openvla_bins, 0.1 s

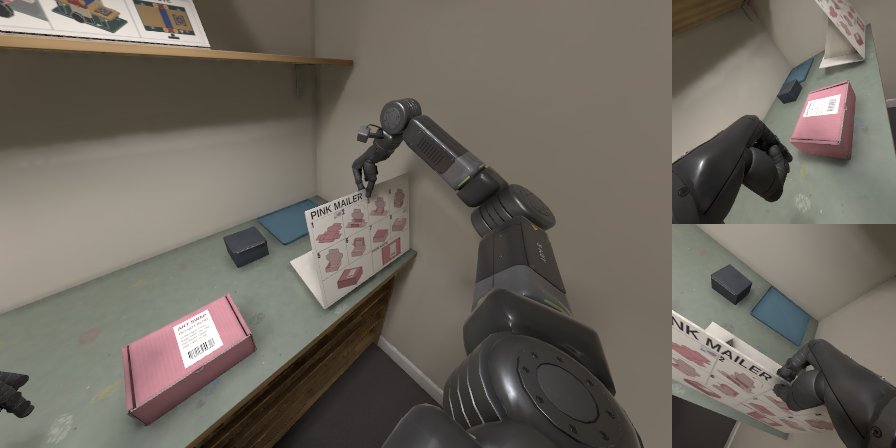R 86 -90 654, 9 90 42, -63 -28 73, 0, tips 15 38 124, 23 49 125, 6 50 124, -10 43 56, -22 42 51. L -451 268 319, 1 65 76, -17 75 -64, 0, tips 21 -44 81, 17 -48 125, 6 -44 75, -10 -41 66, -22 -39 59. Base. Head -41 33. Camera 592, 3 -82 -57

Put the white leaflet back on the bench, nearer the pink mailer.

128 128 128 128 127 128 0 128 128 128 128 128 128 128 128 128 128 128 128 128 128 128 128 128 128 128 128 128 0 128 128 128 128 128 128 128 128 128 128 128 128 128 128 128 128 128 128 128 128
